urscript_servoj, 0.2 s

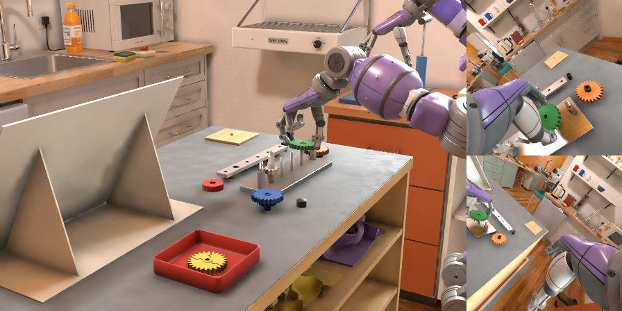R joints 156 17 -80 126 -87 99 -71, 354 38 215, 0 0 -100, 100 0 0, 96, tips 15 -12 123, 21 106 124, 4 106 125, -13 107 122. L joints 63 74 -16 113 76 -74 10, 502 345 74, 1 0 -100, -96 30 0, 56, tips 14 -10 125, 24 -81 125, 6 -81 125, -10 -43 55. Torso joints 353. Base. Camera 208 1703 489, 31 -90 -31, -95 -32 -1
servoj([2.7150, 0.2884, -1.3906, 2.1986, -1.5167, 1.7357, -1.2310]) # right
rq_move(0) # right
set_thumb([0.015, -0.012, 0.123]) # right
set_index([0.021, 0.106, 0.124]) # right
set_middle([0.004, 0.106, 0.125]) # right
set_ring([-0.013, 0.107, 0.122]) # right
servoj([1.1030, 1.2979, -0.2773, 1.9669, 1.3350, -1.2829, 0.1816]) # left
rq_move(105) # left
set_thumb([0.014, -0.010, 0.125]) # left
set_index([0.024, -0.081, 0.125]) # left
set_middle([0.006, -0.081, 0.125]) # left
set_ring([-0.010, -0.043, 0.055]) # left
set_torso([0.353])
set_base([0.000, 0.000, 0.0000])

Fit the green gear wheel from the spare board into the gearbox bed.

servoj([1.1085, 1.2913, -0.2824, 1.9701, 1.3300, -1.2900, 0.1876]) # left
rq_move(145) # left
set_thumb([0.017, -0.024, 0.124]) # left
set_index([0.022, -0.072, 0.124]) # left
set_middle([0.006, -0.074, 0.123]) # left
